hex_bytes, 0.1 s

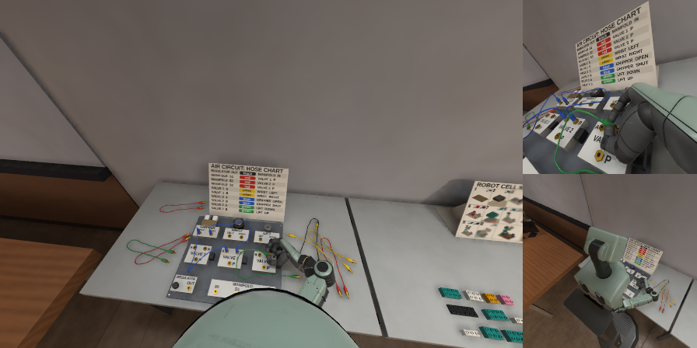R 21 834 336, -84 54 -5, -5 1 100, 0, tips 23 42 129, 25 68 131, 8 54 75, -13 52 67. Base. Head 3 44. Camera 889, 0 70 72, 100 0 0

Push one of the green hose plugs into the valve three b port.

800800800800800800FFF7FD80B7F28047E97F3800800800800800800800800800800800
